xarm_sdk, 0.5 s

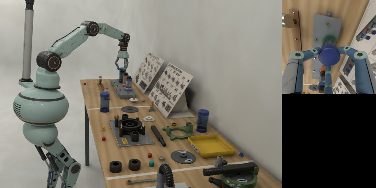R 633 37 154, -1 0 -100, 66 -75 -1, 51, tips 0 -33 147, 30 17 146, -30 15 146. Base. Camera -825 -1632 641, 68 67 -30, 71 -70 5
arm.set_servo_cartesian([632.9, 37.0, 154.3, -179.6, 0.6, 41.4])
arm.set_gripper_position(306)
arm.move_thumb(0.0, -32.6, 146.6)
arm.move_index(29.8, 17.0, 145.5)
arm.move_middle(-30.4, 14.9, 146.0)
base.move(0.0, 0.0, 0.0)

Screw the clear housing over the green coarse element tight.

arm.set_servo_cartesian([636.3, 36.4, 153.9, -180.6, 0.1, -25.3])
arm.set_gripper_position(216)
arm.move_thumb(0.0, -9.5, 137.8)
arm.move_index(4.2, 3.4, 133.9)
arm.move_middle(-2.2, 4.7, 134.0)
